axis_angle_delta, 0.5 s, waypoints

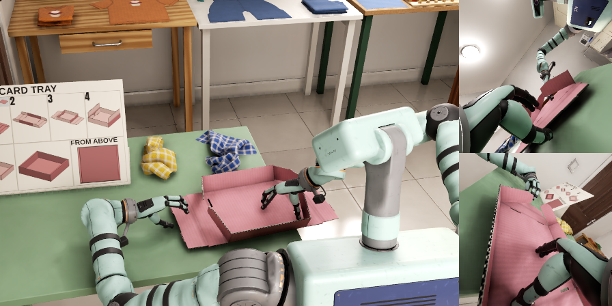R 525 55 14, -1 9 -100, 51 86 7, 81, tips 12 -10 103, 18 89 104, 3 89 105. L 512 337 34, 14 -70 -70, -14 69 -71, 45, tips 12 -11 105, 18 -68 105, 3 -68 105. Base. Camera -542 397 972, 81 -15 -57, -16 -99 3

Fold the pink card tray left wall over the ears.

right position: 0.0 0.0 -0.2; rotation: 0.97 -0.25 0.03 0.5; thumb: 0.3 0.1 0.0; index: 0.0 0.0 0.0; middle: 0.0 0.1 0.1
left position: 0.4 -0.8 -0.1; rotation: 0.24 0.01 -0.97 0.7; gripper: 4.5; thumb: 0.0 0.0 0.0; index: 0.0 0.0 0.0
base: 0.0 0.0 0.0
